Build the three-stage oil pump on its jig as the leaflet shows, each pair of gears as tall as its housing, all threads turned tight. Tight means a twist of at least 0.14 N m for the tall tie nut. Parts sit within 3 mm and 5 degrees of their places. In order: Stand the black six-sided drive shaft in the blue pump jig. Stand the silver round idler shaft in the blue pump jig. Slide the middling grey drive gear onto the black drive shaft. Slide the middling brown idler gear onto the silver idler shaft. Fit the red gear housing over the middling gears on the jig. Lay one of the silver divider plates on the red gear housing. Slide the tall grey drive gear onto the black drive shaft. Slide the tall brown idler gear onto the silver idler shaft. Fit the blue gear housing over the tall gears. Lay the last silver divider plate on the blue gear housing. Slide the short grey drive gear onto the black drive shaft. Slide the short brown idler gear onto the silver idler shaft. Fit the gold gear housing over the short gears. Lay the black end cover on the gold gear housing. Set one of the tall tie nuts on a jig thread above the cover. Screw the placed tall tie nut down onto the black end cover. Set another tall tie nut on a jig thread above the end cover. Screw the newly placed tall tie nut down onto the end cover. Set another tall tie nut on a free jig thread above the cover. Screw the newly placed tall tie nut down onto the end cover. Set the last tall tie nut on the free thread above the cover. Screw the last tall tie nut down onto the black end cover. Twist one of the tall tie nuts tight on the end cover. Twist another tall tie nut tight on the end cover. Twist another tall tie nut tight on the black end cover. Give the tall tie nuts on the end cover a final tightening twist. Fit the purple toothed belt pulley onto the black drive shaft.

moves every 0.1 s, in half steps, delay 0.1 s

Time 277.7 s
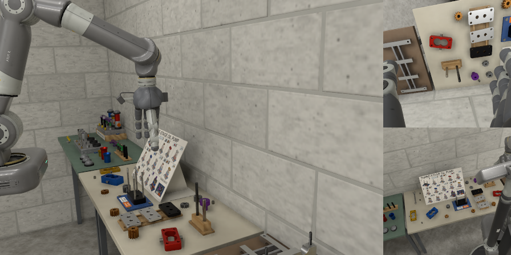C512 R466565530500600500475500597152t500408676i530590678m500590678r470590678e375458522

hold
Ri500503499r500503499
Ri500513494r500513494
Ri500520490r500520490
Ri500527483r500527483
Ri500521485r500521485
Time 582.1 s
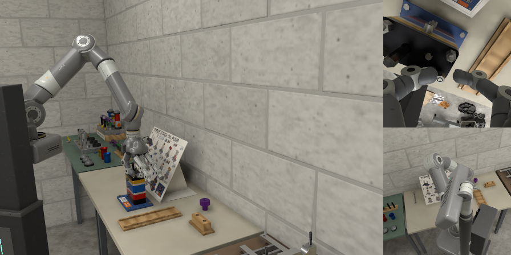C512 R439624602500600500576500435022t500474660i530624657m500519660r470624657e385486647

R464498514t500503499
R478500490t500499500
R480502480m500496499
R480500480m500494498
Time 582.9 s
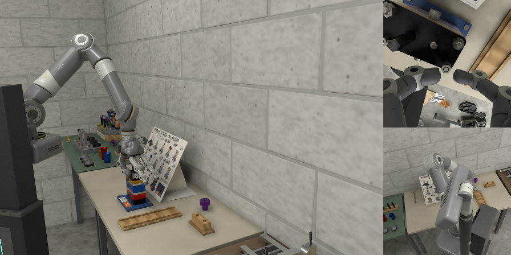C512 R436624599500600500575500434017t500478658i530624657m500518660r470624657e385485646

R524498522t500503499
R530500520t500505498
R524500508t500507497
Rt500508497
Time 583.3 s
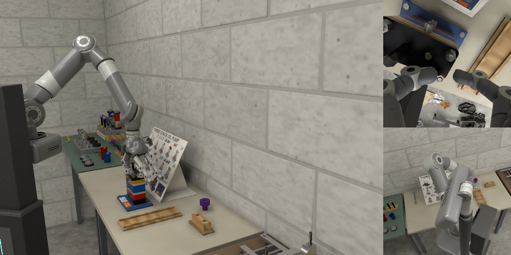C512 R440624602500600500576500435022t500474660i530624657m500519660r470624657e385486648

hold
Rt500507497
R498498498
R478498514
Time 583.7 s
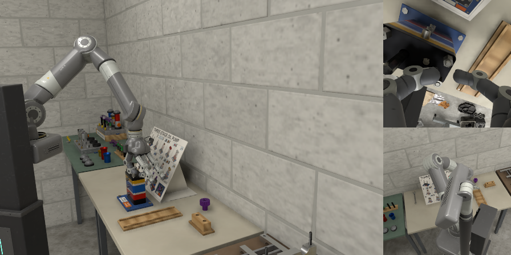C512 R441624603500600500575500434019t500477659i530624657m500519660r470624657e385487648

R460498526t500505497
R464498512t500502498
R478500490t500498501
R478502478t500496502
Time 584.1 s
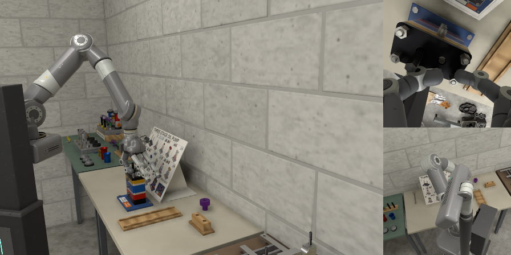C512 R435624606501600500576499434017t500482656i530624657m500523661r470624657e381484649

R480502478m500495499
R504500474m500494498
R532500468m500494498
R534502484m500498499
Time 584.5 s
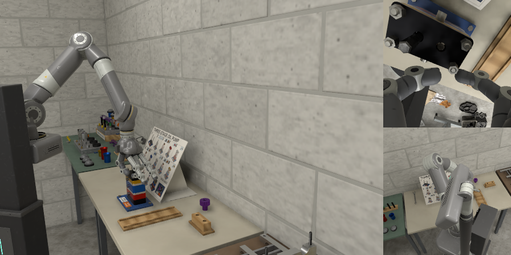C512 R433624601500600500575500434018t500479658i530624657m500520661r470624657e383483646

R522500510m500501500e506514514
R524498522
R528500524t500505498
R502500528t500507497
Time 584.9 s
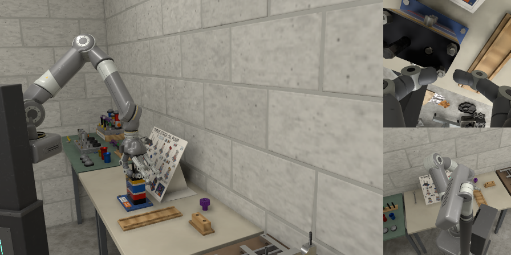C512 R438624601500600500576500435023t500473660i530624657m500519660r470624657e385486647

R470500530t500507497
R464498514t500503499
R478500490t500500501
R480502480t500499501m500496499
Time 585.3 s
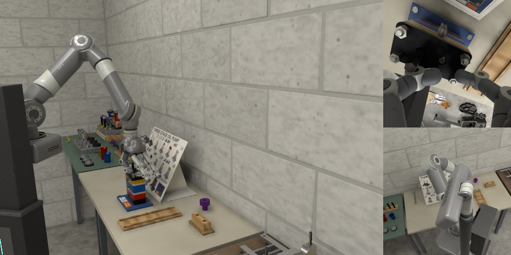C512 R435624606501600500576499434020t500480657i530624657m500523661r470624657e381485650

R480500480m500494498
R502498472t500499500m500493498
R530500466
R534502484m500498499
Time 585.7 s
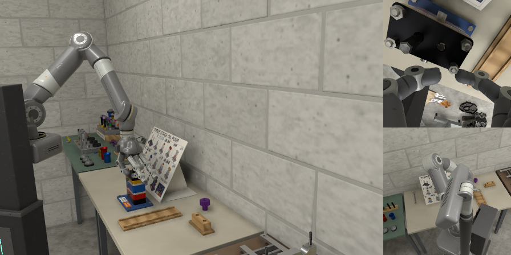C512 R433624601500600500575500434018t500479658i530624657m500520660r470624657e383484647

R524500512m500501500
R524500524
R526500524t500505498
R502500526t500507497
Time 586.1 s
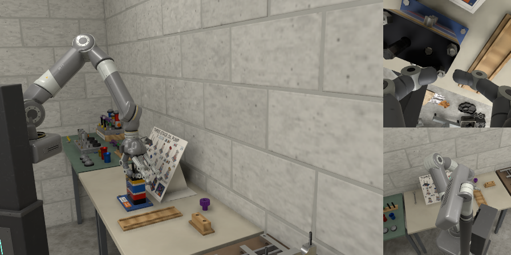C512 R438624601500600500576500435022t500474660i530624657m500519660r470624657e385486647

R470498530
R464498514t500503499
R478500490t500499500
R480502480
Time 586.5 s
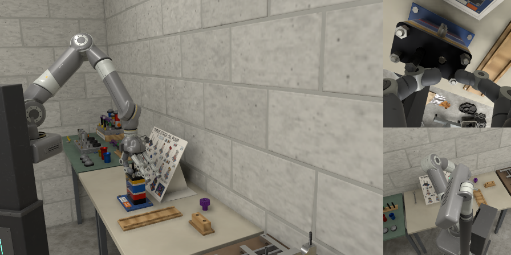C512 R435624606501600500576499435020t500480657i530624657m500523661r470624657e381484649

R480500478m500494498
R502500472m500493498
R530500468m500493497
R534502484m500498499e520518500
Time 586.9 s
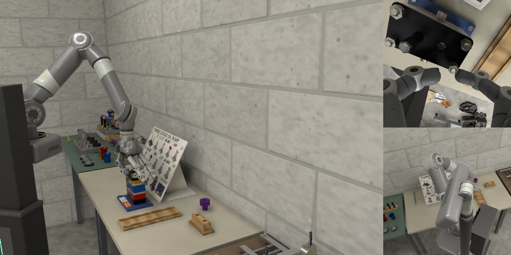C512 R433624601500600500575500434018t500478657i530624657m500520660r470624657e383483646

R522500510m500501500e504514514
R526498522t500504499m500502501
R528502522t500506498
R512502518t500508498
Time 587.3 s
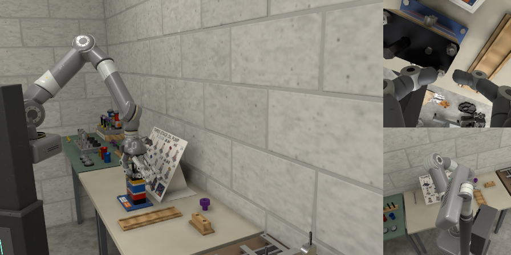C512 R438624601500600500576500435022t500473659i530624657m500518660r470624657e385486647

R490498516t500508497
R486498512t500506498
R494500506t500501499
Rt500498500
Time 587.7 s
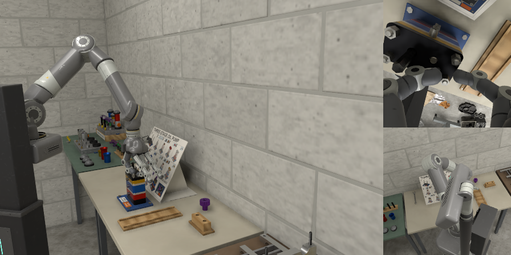C512 R438624604500600500575500434015t500481657i530624657m500519660r470624657e383486649

Rt500497501
R496500502
R488500510
R480500514
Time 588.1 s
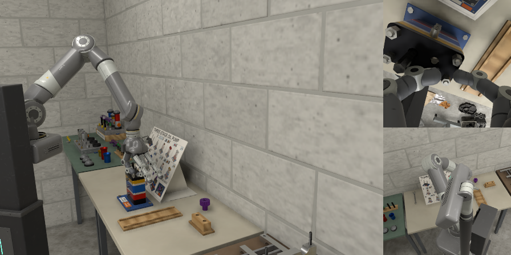C512 R438624604500600500575500434017t500479657i530624657m500519660r470624657e383486650

R480498500
R482500486
R478502480
R480500480m500494498
